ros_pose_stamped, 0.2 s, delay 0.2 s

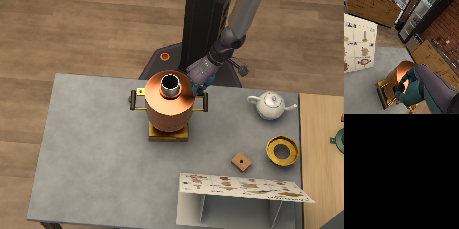R 446 189 1065, 1 0 -100, 85 -52 1, 11, tips 14 28 124, 15 63 125, 7 45 63, -10 42 56, -22 42 51. Base. Camera 1236 417 2571, -40 -16 -90, -44 90 3
pose: {position: {x: 0.4459, y: 0.1886, z: 1.0649}, orientation: {x: 0.872, y: 0.490, z: 0.007, w: 0.002}}
gripper: {position: 0.0110}
thumb: {thumb_x: 0.0137, thumb_y: 0.0281, thumb_z: 0.1243}
index: {index_x: 0.0151, index_y: 0.0635, index_z: 0.1253}
middle: {middle_x: 0.0065, middle_y: 0.0447, middle_z: 0.0629}
ring: {ring_x: -0.0103, ring_y: 0.0419, ring_z: 0.0561}
little: {little_x: -0.0217, little_y: 0.0416, little_z: 0.0507}
base: {forward: 0.0000, left: 0.0000, turn_left: 0.000}

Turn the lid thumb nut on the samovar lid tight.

pose: {position: {x: 0.4444, y: 0.1869, z: 1.0640}, orientation: {x: 0.994, y: 0.105, z: -0.001, w: 0.000}}
gripper: {position: 0.0000}
thumb: {thumb_x: 0.0169, thumb_y: 0.0437, thumb_z: 0.1194}
index: {index_x: 0.0177, index_y: 0.0483, index_z: 0.1205}
middle: {middle_x: 0.0065, middle_y: 0.0448, middle_z: 0.0630}
ring: {ring_x: -0.0103, ring_y: 0.0429, ring_z: 0.0561}
little: {little_x: -0.0210, little_y: 0.0408, little_z: 0.0511}
base: {forward: -0.0001, left: 0.0000, turn_left: 0.000}
